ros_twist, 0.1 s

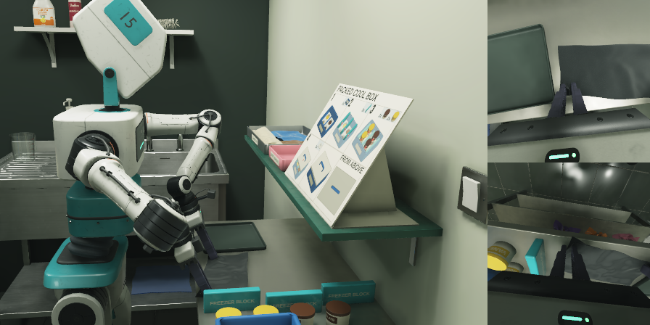R 333 -187 19, 41 1 -91, -3 100 0, 14. L 359 51 19, 41 1 -91, 2 -100 0, 14. Base. Camera 295 -1350 673, 11 96 -24, 99 -11 1

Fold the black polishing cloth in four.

right_twist: {linear: {x: -0.004, y: -0.009, z: -0.001}, angular: {x: 0.00, y: 0.00, z: 0.00}}
right_gripper: {position: 0.014}
left_twist: {linear: {x: -0.008, y: 0.015, z: 0.009}, angular: {x: 0.00, y: 0.00, z: 0.00}}
left_gripper: {position: 0.014}
cmd_vel: {linear: {x: 0.000, y: 0.000}, angular: {z: 0.00}}
